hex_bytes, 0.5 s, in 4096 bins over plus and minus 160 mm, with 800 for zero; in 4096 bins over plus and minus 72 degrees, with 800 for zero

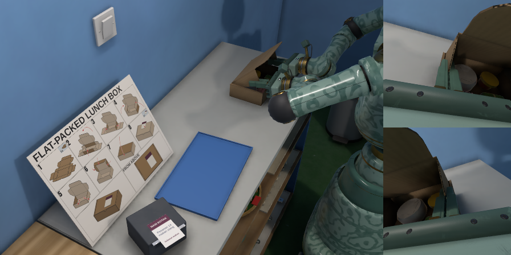R 320 885 1470, -83 18 53, 55 4 83, 1. L 228 885 1316, -85 23 47, 48 -4 88, 1. Base. Camera 971, 0 64 77, 100 0 0

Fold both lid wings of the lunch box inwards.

80B8097C28007FA7EFD92800800800800800800FFF800800800
